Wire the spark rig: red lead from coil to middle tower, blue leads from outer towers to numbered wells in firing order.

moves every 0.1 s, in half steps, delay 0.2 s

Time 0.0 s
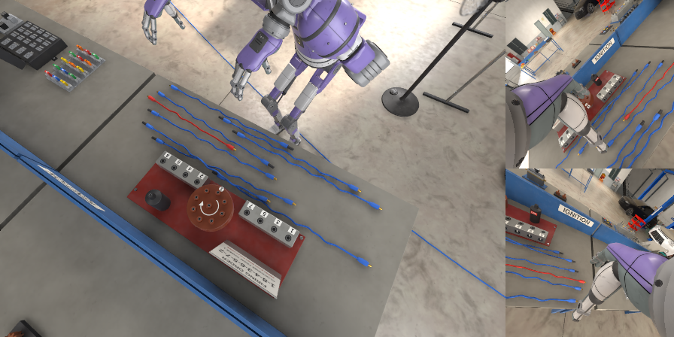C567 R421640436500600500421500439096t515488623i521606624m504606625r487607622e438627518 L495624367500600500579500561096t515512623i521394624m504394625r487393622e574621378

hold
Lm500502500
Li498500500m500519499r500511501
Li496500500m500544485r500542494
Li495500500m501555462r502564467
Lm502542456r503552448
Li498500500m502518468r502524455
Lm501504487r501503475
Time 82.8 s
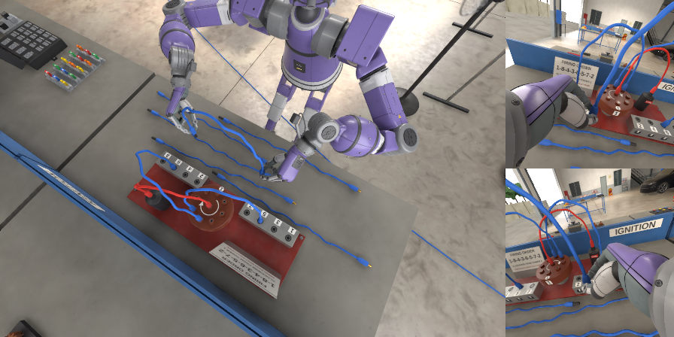C567 R438667359546571446424500435003t517534624i516559625m507545563r490543556e423646475 L500670319429571504506500600003t516465625i517440626m507455563r489457556e605668342

R472500517 L439512452498468499500e403514490
R488500506 L441510429498470499500e416500489
L442510417497472500500e419492492
L444508418497476500500e425490494
L446506422499482502500e430486497
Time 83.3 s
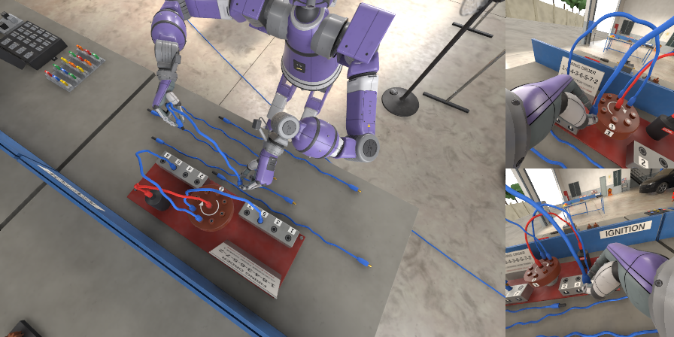C567 R430667363547571446424500435003t517534624i516559625m507545563r490543556e424642481 L484673305431571483478501597003t516465625i517440626m507455563r489457556e580672339

L445506429500488500500e434484498
L445504437e438480499
Rt500522491 L446504442499496502500e443478500
L449502447499498502500
L461508461
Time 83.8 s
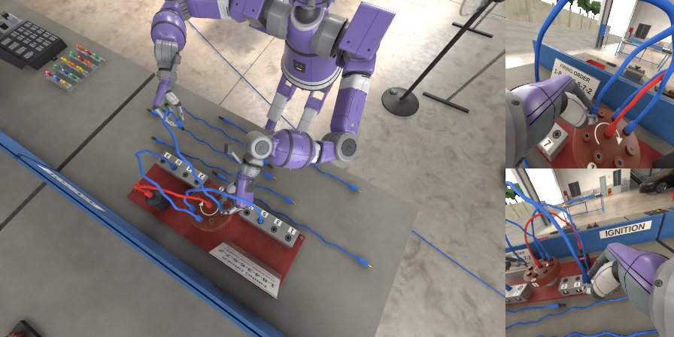C567 R430667363546571446424500435003t516534624i516559625m507545563r490543556e424642480 L469675288433570477468501595003t516465625i517440626m507455563r489457556e563667339

L477512478
L493510490
hold
L501500498
hold
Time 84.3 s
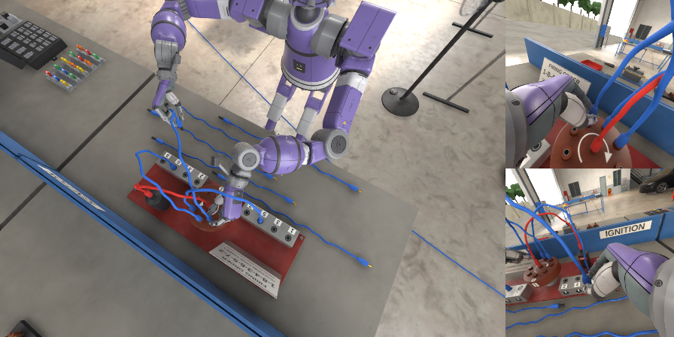C567 R430667363546571446424500435003t514534623i516559625m507545563r490543556e424642480 L464677282433570476468502595003t516465625i517440626m507455563r489457556e557665340

hold
hold
L500506500
L498514499503500500500
L498518499
L498514499
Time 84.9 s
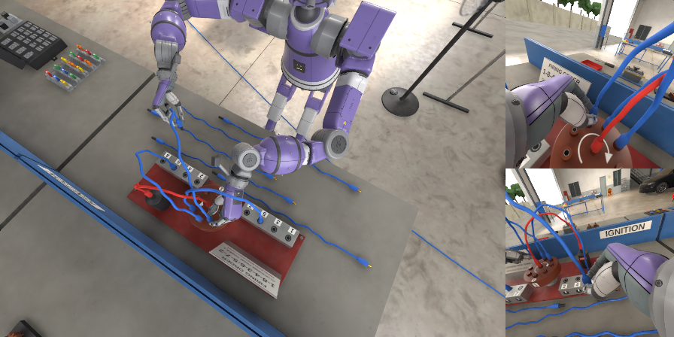C567 R430667363546571446424500435003t514534623i516559625m507545563r490543556e424642480 L464678282433570477468501595003t516465625i517440626m507455563r489457556e557666340

Rt503522491 L500510500
R500500500
hold
hold
L500514500t505466483i506534482
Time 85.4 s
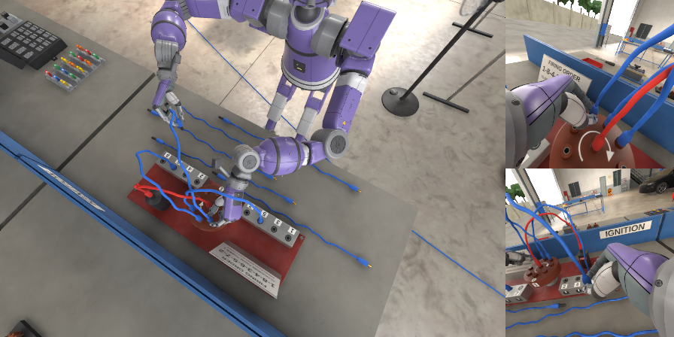C567 R430667363546571446424500435003t515534623i516559625m507545563r490543556e424642481 L464679282433570477468501595003t516465625i517440626m507455563r489457556e557666340

L500522500t505463481i506536480
L498530499i507536479
L499532502
L499532502
L497532500
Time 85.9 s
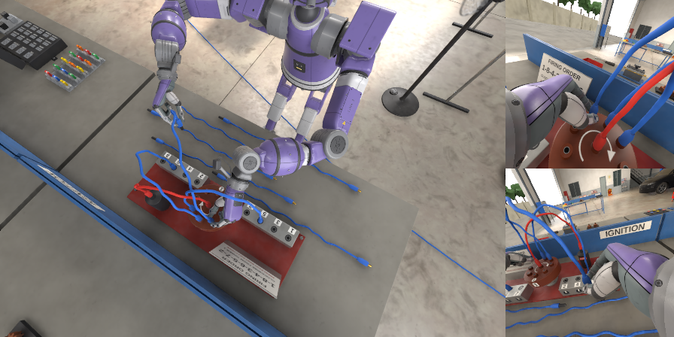C567 R430667364546571446424500435003t515534623i516559625m507545563r490543556e424642481 L464681282432570476468501595002t519465624i516441625m507455563r489457556e557667341

Rt504522491 Lt502463480
hold
hold
L497516500502500497500t501471487i506528487
L497508500501500498500t500490497i502510497
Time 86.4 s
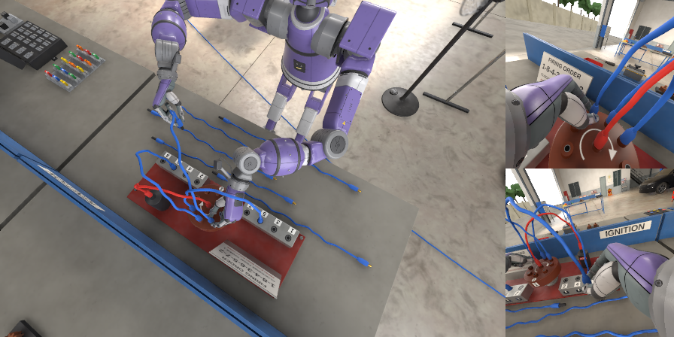C567 R430667364546571446424500435003t516534623i516559625m507545563r490543556e424642481 L464682282432569476468502595002t519465624i516441625m507455563r489457556e557668341

L497500500t500501500i500499500
L499496502500500500500t500501500i500499500
L499494502t500501500i499498500
L502496501t501501500i500499500
L518492509t500506500i500495500m500500502r500501502e523498492
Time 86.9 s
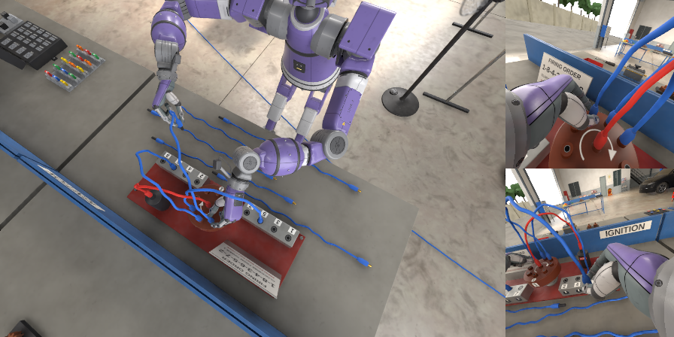C567 R430667363546571446424500435003t516534623i516559625m507545563r490543556e424642481 L464682282433570476468502595006t518468625i515438626m507455563r489457556e557668341

L538488523t498505500i500495500m500499504r500501505
L557484547t497504500i499495500m500501505r501503506
L565484573i499499500m500502507r501502507
L572484594t498500500i500501500e572526504
L569486601m499499503r500500503e568522506
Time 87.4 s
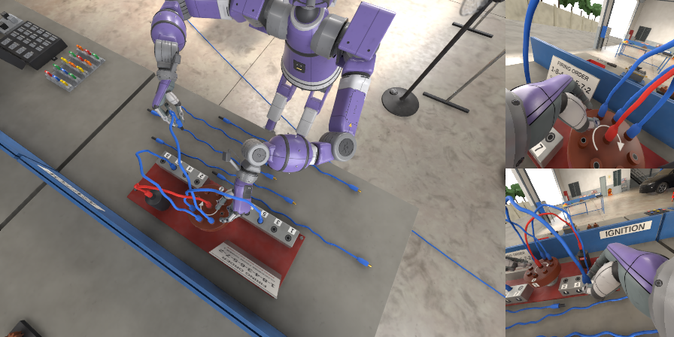C567 R430667363546570446424500435003t516534623i516559625m507545563r490543556e424642481 L474678291432569475468502595014t516473625i515432626m507456568r490460562e568671340

L567488607500502500500m499500502r500500502e558520509
L558490606502506501500m500500502e547518510
L541486598501516498500m500501503e540510507
L519482584502526497500m500500502e532502501
L492478564502540497500e521490496
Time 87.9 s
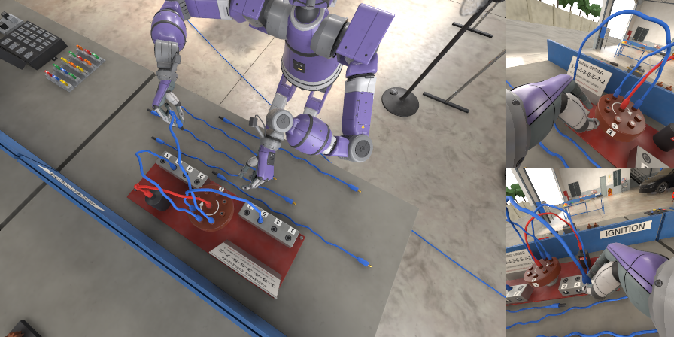C567 R430667363547570446424500435003t516534623i516559625m507545563r490543556e424642481 L489675317431569479472502596013t515473625i515433626m506457573r490460566e582676342

L470476550504552498500e517482490
L455470541504560498500e509474484
L452472531503560500500e502472484
L466478519502542501500
L485490506
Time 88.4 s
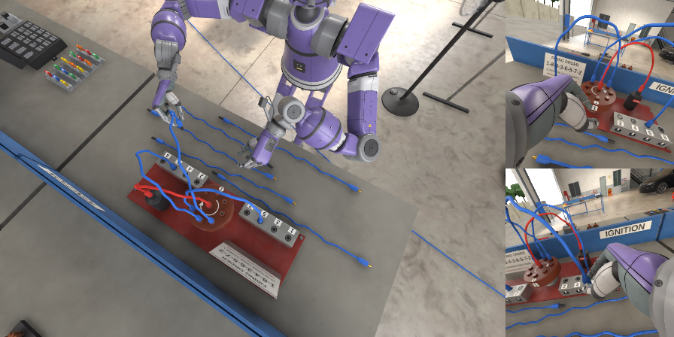C567 R430667363546571446424500435003t516534623i516559625m507545563r490543556e424642481 L483669331430571511515500599013t515473625i515433626m506456574r490460566e586671339

L496498502500504500500
L500500500
L500500500
hold
B500501500
B500504500
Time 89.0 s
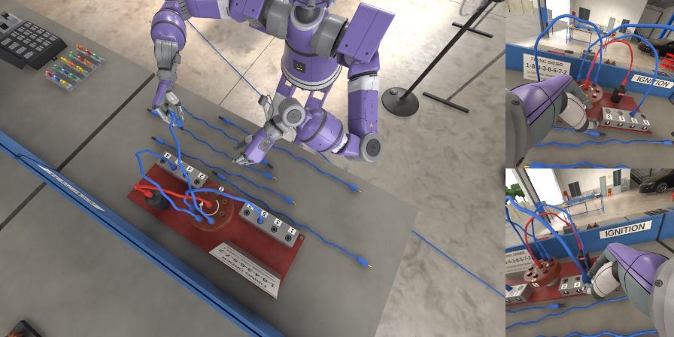C567 R430667363546571446424500435003t516534623i516559625m507545563r490543556e424642481 L481667333431571516523500597013t515473625i515433626m506456574r490460566e585670339

B499507500
B499510500
B499513500
B499515500
B498518500
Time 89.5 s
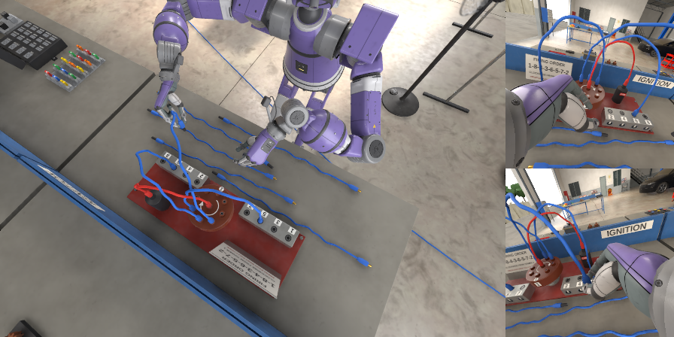C567 R434667362546570446424500435003t516534623i516559625m507545563r490543556e428642479 L484667331431571516523500597013t515473625i515433626m506456574r490460566e589670337

B498521500
B498523500
B498525499
B498528499
B498530500
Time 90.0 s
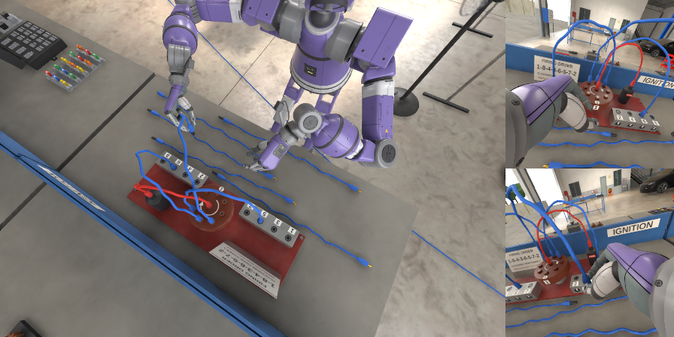C567 R443667357546570446424500435003t516534623i516559625m507545563r490543556e437642474 L494667326431571516523500597013t515473625i515433626m506456574r490460566e598670332

B497532500
B497533500
B497535500
B497537500
B496539499
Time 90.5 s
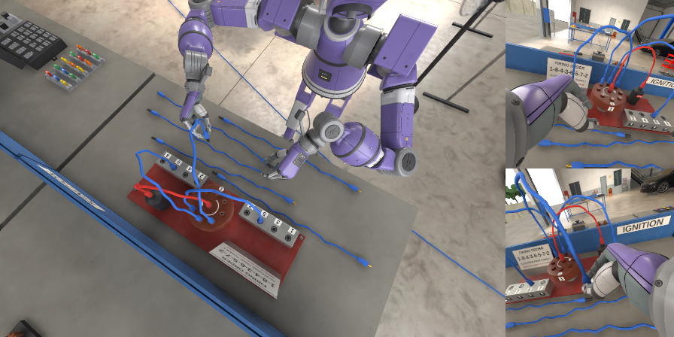C567 R458667350546570446424500435003t516534623i516559625m507545563r490543556e452642467 L508667319431571516523500597013t515473625i515433626m506456574r490460566e613670325

B496540499
B497541500
B497541500
B497541500
B496543499
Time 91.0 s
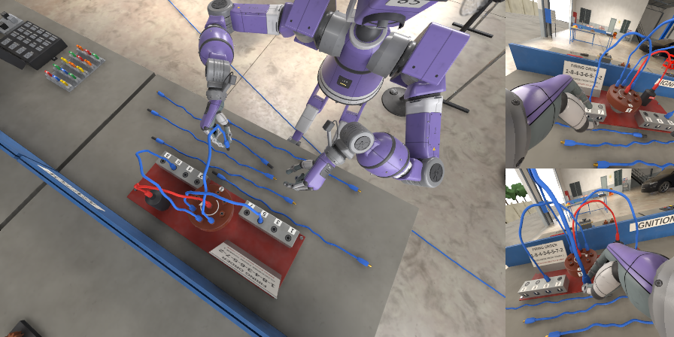C567 R476667341546570446424500435003t516534623i516559625m507545563r490543556e470642458 L527667310431571516523500597013t515473625i515433626m506456574r490460566e631670316

B496542500
B496542500
B496542500
B497543499
B497542499
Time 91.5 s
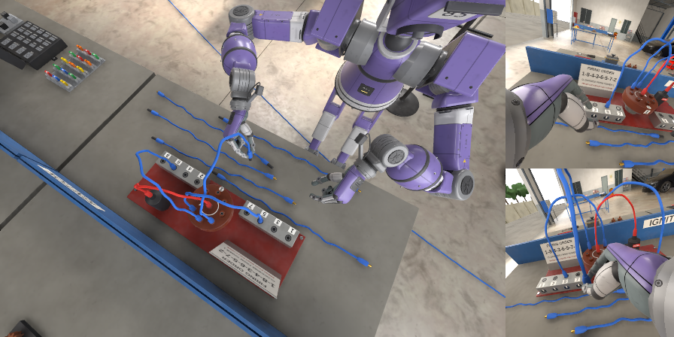C567 R495667331546570446424500435003t516534623i516559625m507545563r490543556e490642448 L546667300431571516524500597013t515473625i515433626m506456574r490460566e651670306

B497541500
B496540500
B496539500
B497537500
B497536500
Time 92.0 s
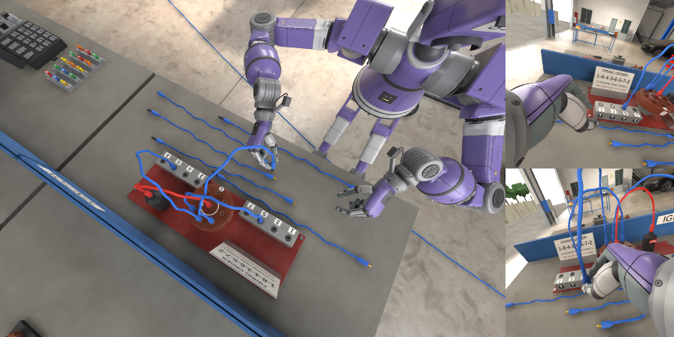C567 R514667322546571446424500435003t516534623i516559625m507545563r490543556e508642439 L564667291431571517524500597013t515473625i515433626m506456574r490460566e669670296

B497534499
B497532499
B498530500
B498528500
B498526500
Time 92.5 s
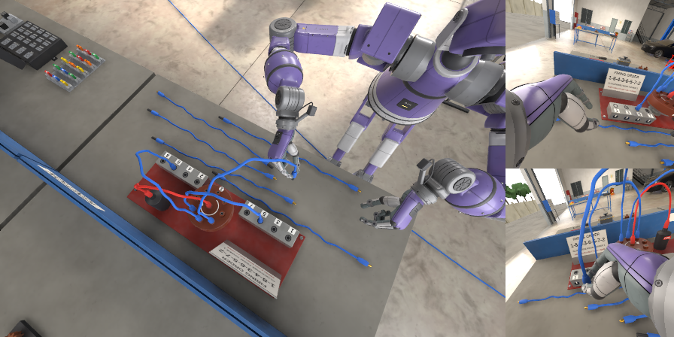C567 R529667314546570446424500435003t516534623i516559625m507545563r490543556e524642431 L580667283431571517524500597013t515473625i515433626m506456574r490460566e684670289

B498523500
B498521500
B498519500
B498516500
B499513500
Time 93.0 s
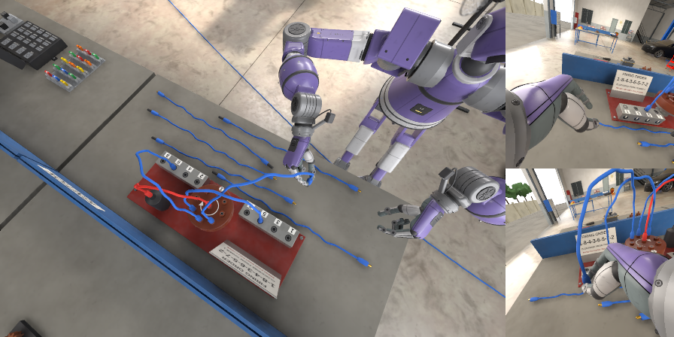C567 R540667309546571446424500435003t516534623i516559625m507545563r490543556e534642426 L590667278431571517524500597013t515473625i515433626m506456574r490460566e695670283

B499510500
B500507500
B500504500
hold
hold
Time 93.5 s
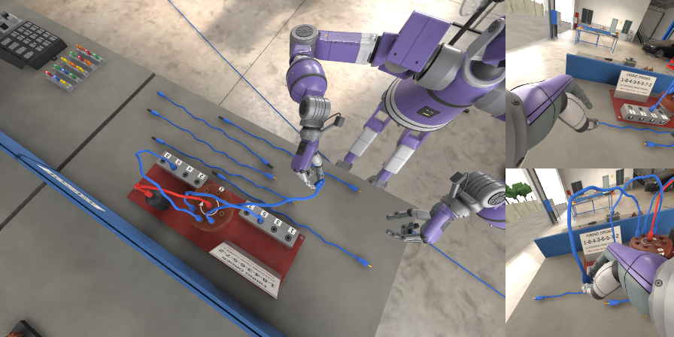C567 R544667307546571446424500435003t516534623i516559625m507545563r490543556e539642424 L594667276431571517524500597013t515473625i515433626m506456574r490460566e699670281

hold
R493514500502526501500
R486526495502552501500
R483530492502564501500
R480526490499566502500
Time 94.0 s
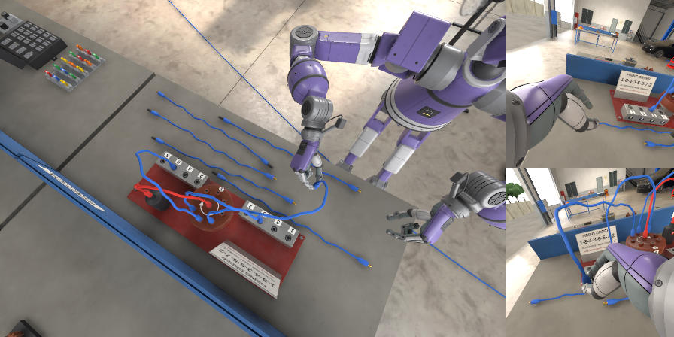C567 R542670306536571440414501449003t516534623i516559625m507545563r490543556e539644423 L594667276431571517524500597013t515473625i515433626m506456574r490460566e699670281

R479528492500568503500
R482530491500568503500
R483530490500566503500
R481530488502566501500e516558402
R481530488502568501500e522550394
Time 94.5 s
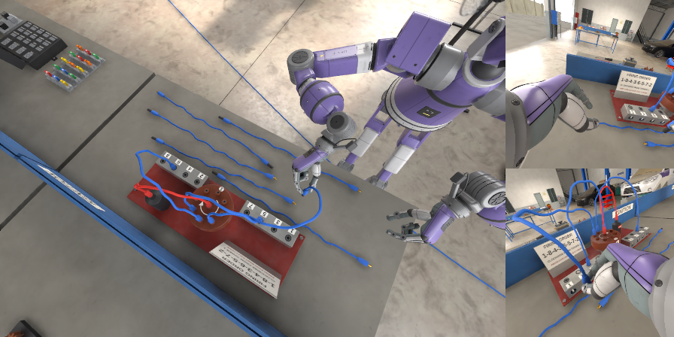C567 R536677304497571430400499503003t516534623i516559625m507545563r490543556e539658406 L594667276431571517524500597013t515473625i515433626m506456574r490460566e699670281

R481530486502568501500e529544394 L500500497
R483530480500560503500e531538401 L494498485500496500500
R479528472502548501500e532526414 L484496471500490500500
R473524460502530501500e526512432 L475496454500484500500
R465518449502516501500 L469492442500480500500
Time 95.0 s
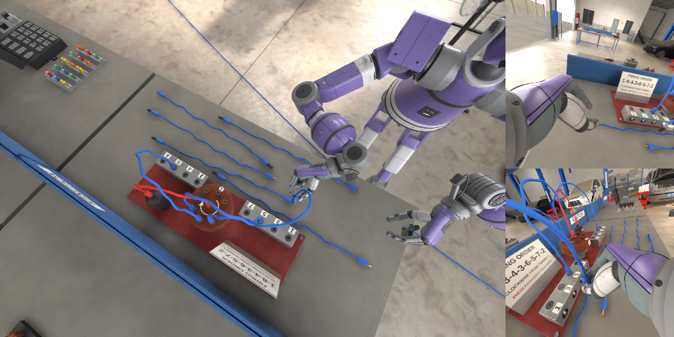C567 R529684300462571441415498553003t516534623i516559625m507545563r490543556e545668382 L593667273431571515521500598013t515473625i515433626m506456574r490460566e697670281

R460512443502506501500 L477496458500486500500
R458508439 L490498480
R457504438 L499500494
R457504438e513482455
R466508455
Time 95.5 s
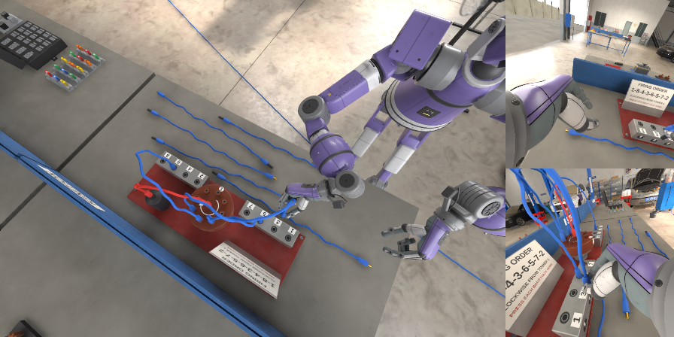C567 R519687285457572445420497560003t516534623i516559625m507545563r490543556e550668369 L588666264430571508512500599013t515473625i515433626m506456574r490460566e691669280

R479510474
R493508490
hold
hold
hold
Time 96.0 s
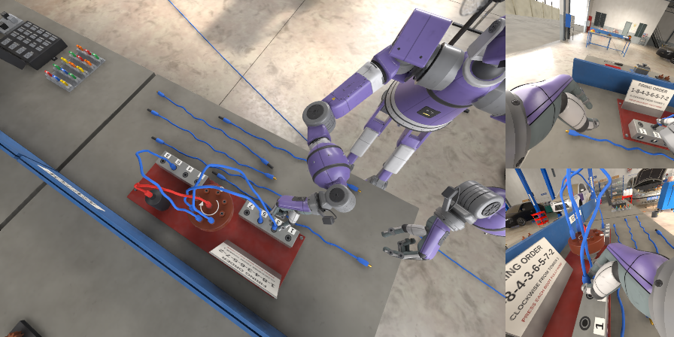C567 R514689279457572445420497559003t517534623i516559625m507545563r490543556e552666364 L588666264430571508512500599013t515473625i515433626m506456574r490460566e691669280

Rt500522492i504477490
hold
hold
R500506497503500500500
R501514496
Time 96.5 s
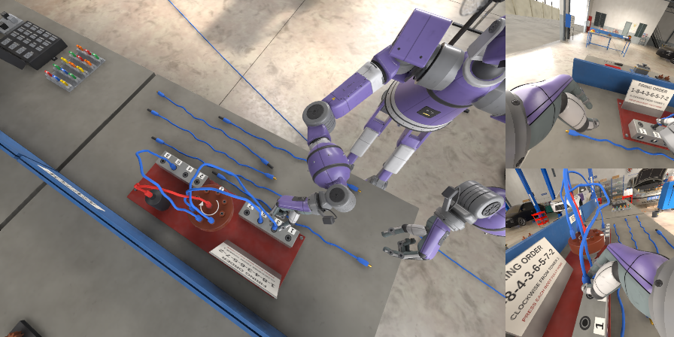C567 R514689279457572445419498559003t516534624i517559625m507545563r490543556e552666364 L588666264430571508512500599013t515473625i515433626m506456574r490460566e691669280

R501518496503500500500
R501518498
R500512500
hold
hold
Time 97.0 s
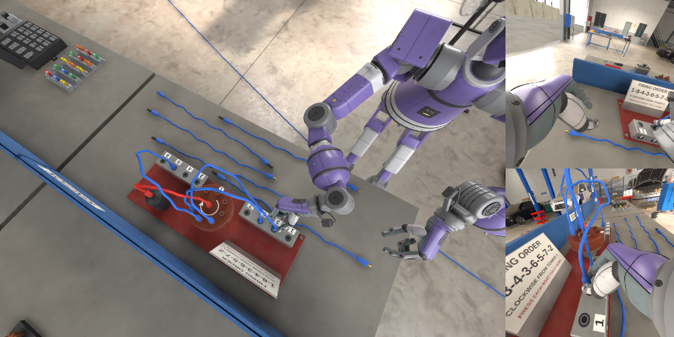C567 R514693278458573446420497559003t516534624i517559625m507545563r490543556e553667363 L588666264430571508512500599013t515473625i515433626m506456574r490460566e691669280

hold
R499510502
R500520500t503532485i505469483
R500528500t504534483i506467481
R500532500t503535482i506465480
